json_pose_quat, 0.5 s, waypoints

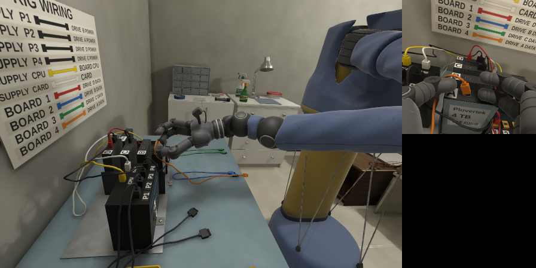R 284 -986 975, -1 -96 -26, -99 -3 15, 35, tips 0 -32 159, 15 26 160, -15 26 160. Base. Camera 787 -902 1231, -91 9 -41, 7 100 7
{"arm": {"position": [0.284, -0.986, 0.975], "rotation": [0.464, 0.601, -0.521, 0.391], "gripper": 0.035, "thumb": [0.000, -0.032, 0.159], "index": [0.015, 0.026, 0.160], "middle": [-0.015, 0.026, 0.160]}, "base": [0.000, 0.000, 0.000]}

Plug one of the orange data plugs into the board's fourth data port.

{"arm": {"position": [0.285, -0.939, 1.010], "gripper": 0.032, "thumb": [0.000, -0.028, 0.159]}}
